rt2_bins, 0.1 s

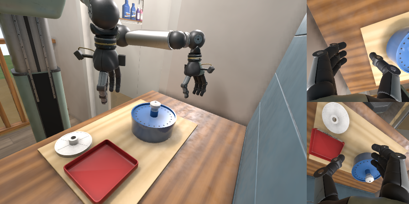R 576 76 183, -2 2 -100, -69 72 3, 68, tips 0 -44 145, 23 42 146, 0 42 146, -23 42 146. L 703 445 141, 21 -1 -98, -22 -97 -4, 58, tips 0 39 145, 23 -37 147, 0 -37 147, -23 -37 147. Base. Camera 982 -157 403, -58 67 -47, 71 69 11

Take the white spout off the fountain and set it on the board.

0 128 128 128 128 128 128 116 128 128 128 128 128 128 128 128 128 128 128 128 127 121 128 128 128 125 137 128 128 128 128 128 128 128 128 128 128 128 128 132 129 130
